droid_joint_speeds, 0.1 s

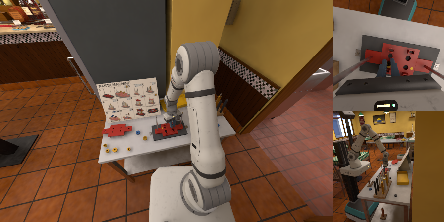R joints -13 32 121 -4 38 -9, 455 81 47, -17 -8 -98, -43 90 0, 12. Torso joints 532. Base. Camera 2 147 721, 66 -3 -75, -4 -100 0

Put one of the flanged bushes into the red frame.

[-0.01, -0.12, 0.00, 0.01, 0.11, -0.01, 0.89, 0.003, 0.000, 0.000, 0.00]
